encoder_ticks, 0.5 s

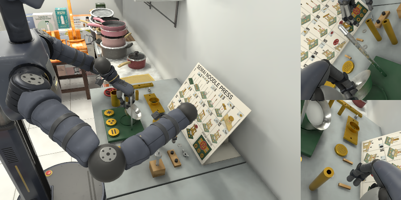R joints 64 56 -65 85 104 -67 -53, 557 -267 92, 0 0 -100, 29 96 0, 62, tips 15 8 125, 24 85 126, 6 85 126, -10 40 66, -21 39 60. L joints 51 17 -66 125 30 -99 54, 411 -38 109, 0 0 -100, -88 48 0, 0, tips 15 -40 123, 21 -54 125, 6 -53 125, -10 -43 56, -22 -42 51. Torso joints 641. Base. Camera 224 -850 726, 29 76 -57, 94 -34 4
2781,2687,1304,3017,3237,1283,1449,62,15,8,125,24,85,126,6,85,126,-10,40,66,-21,39,60,2631,2242,1298,3474,2387,926,2658,0,15,-40,123,21,-54,125,6,-53,125,-10,-43,56,-22,-42,51,641,0,0,2048

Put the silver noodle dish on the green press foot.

2781,2687,1304,3018,3236,1284,1450,62,16,9,125,24,85,126,6,86,126,-10,40,66,-21,39,60,2548,2319,1211,3552,2134,1060,2700,1,17,-64,112,20,-40,119,5,-41,118,-11,-44,55,-21,-41,51,641,0,0,2048
